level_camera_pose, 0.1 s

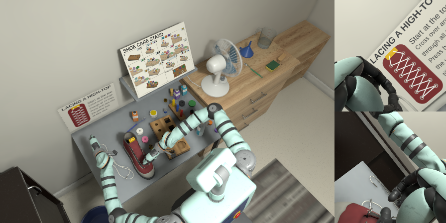R -74 1380 554, -29 95 -10, -79 -30 -54, 5, tips 15 26 90, 15 52 91, 5 36 62. L -397 1345 681, -40 71 58, 44 70 -56, 0, tips 14 -31 91, 16 -42 92, 6 -38 53. Base. Camera 1505, 2 83 55, 100 -3 0
R482845388471595490421470446005t500500500i500500500m500500500 L401836420460571558544570444000t500500500i500500500m500500500 B500500500

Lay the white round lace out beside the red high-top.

R481845389471595490421470446005i500501500m500501500 L401845415464577552548564439000t501495497i501505497m499500501
